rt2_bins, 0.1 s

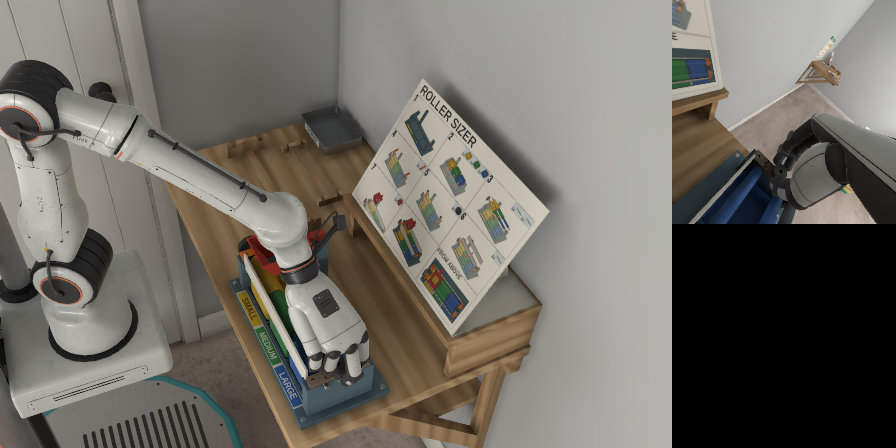R 452 -302 120, 0 0 -100, 26 -97 0, 20, tips 22 45 177, 34 86 178, 9 87 178, -15 61 80, -31 59 73. Base. Camera 135 -995 1232, 28 65 -71, 92 -39 2

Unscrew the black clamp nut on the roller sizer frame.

0 128 128 128 126 130 92 215 128 128 128 128 128 128 128 128 128 128 128 128 128 128 128 128 128 128
